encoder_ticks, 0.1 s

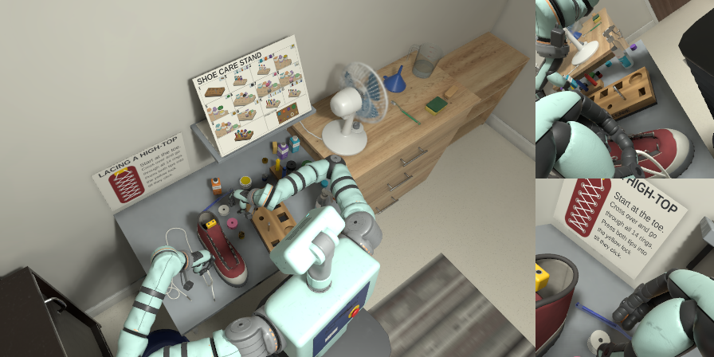R joints 70 50 -55 127 71 -103 124, 496 -60 201, 10 26 -96, 99 -3 10, 24, tips 13 21 105, 18 57 105, 4 58 106. L joints 57 79 -33 129 141 -82 3, 361 171 251, -17 -2 -99, -11 99 0, 0, tips 15 -32 91, 16 -42 92, 6 -37 54. Torso joints 233. Base. Camera -96 376 1505, 39 -39 -83, -68 -74 3
2840,2615,1418,3495,2852,873,3454,24,13,21,105,18,57,105,4,58,106,2695,2952,1669,3511,3652,1114,2082,0,15,-32,91,16,-42,92,6,-37,54,233,0,0,2048

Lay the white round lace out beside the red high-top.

2839,2614,1418,3494,2852,874,3453,24,13,21,105,18,57,105,4,59,105,2683,2898,1639,3455,3607,1101,2042,0,15,-37,89,17,-38,89,6,-37,54,233,0,0,2048
